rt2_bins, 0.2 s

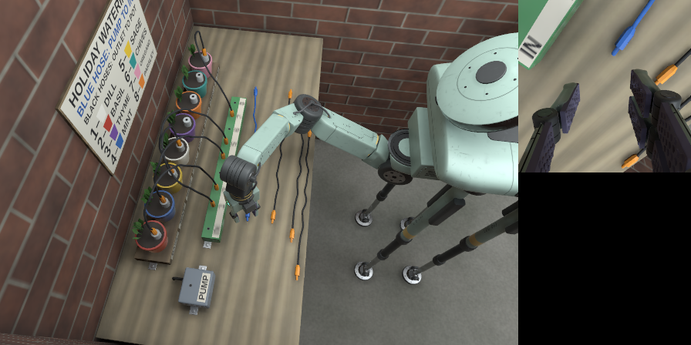R 698 250 120, -3 4 -100, -76 -65 0, 46. Base. Camera 601 621 1131, 6 -45 -89, -99 -13 0

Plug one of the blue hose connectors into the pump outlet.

0 128 115 122 134 133 101 158 128 128 128
